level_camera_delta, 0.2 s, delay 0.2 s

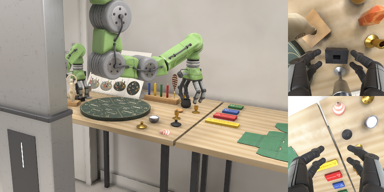R 223 423 1497, 0 100 0, -64 0 76, 59, tips 18 -38 147, 18 37 147, -18 37 147, -18 -37 147. L -376 525 1919, 0 100 0, -63 0 78, 76, tips 18 45 146, 18 -47 147, -18 -46 147, -18 47 147. Base. Camera 563, 0 27 96, 100 -1 0

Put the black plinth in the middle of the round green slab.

R500500500500500500501t500499500i500500500m500500500r500500500 L500520501500501500489t500495500i500508500m500507500r500493500 B500500500
